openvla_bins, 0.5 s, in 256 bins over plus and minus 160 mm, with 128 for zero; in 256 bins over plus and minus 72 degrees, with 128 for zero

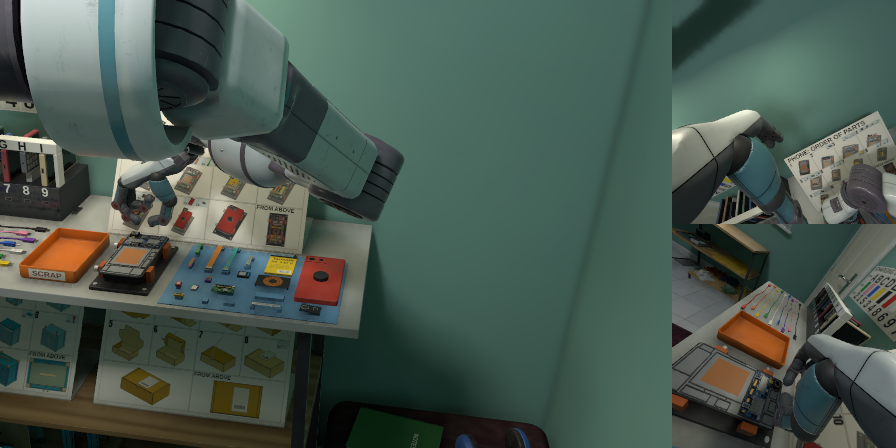R -389 1 1483, -7 90 42, -98 -15 16, 3, tips 24 41 134, 26 76 135, 9 54 93. L -356 -421 1313, -7 91 42, -2 42 -91, 119, tips 22 14 152, 30 -130 154, 6 -130 154. Camera 707, 7 -90 -42

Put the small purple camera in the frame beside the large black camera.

151 137 111 130 103 116 0 128 130 127 129 125 126 128 128 126 128 128 128 128 128 128 255 128 128 128 128 128 128 128 128 128
